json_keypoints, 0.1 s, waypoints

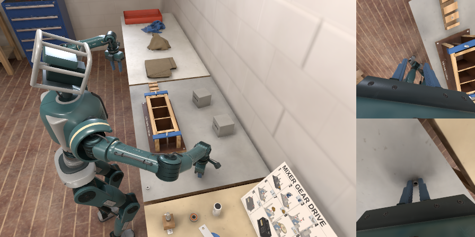R 485 -384 13, 0 0 -100, -76 -65 0, 16. L 377 404 296, 1 2 -100, 56 -83 -1, 42. Base. Camera -3 -908 1065, 40 62 -68, 84 -54 1
{"right": {"points": [484.2, -384.0, 132.8, 498.5, -372.6, 12.9, 471.0, -395.8, 12.8]}, "left": {"points": [375.8, 402.5, 415.8, 394.6, 378.6, 295.6, 359.5, 430.2, 296.0]}, "base": [0.0, 0.0, 0.000]}

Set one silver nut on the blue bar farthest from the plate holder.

{"right": {"points": [485.8, -378.8, 179.1, 493.5, -371.8, 59.2, 477.9, -385.0, 59.1]}, "left": {"points": [376.3, 402.2, 415.6, 394.8, 378.0, 295.5, 360.4, 430.0, 295.8]}, "base": [0.0, -0.1, 0.000]}
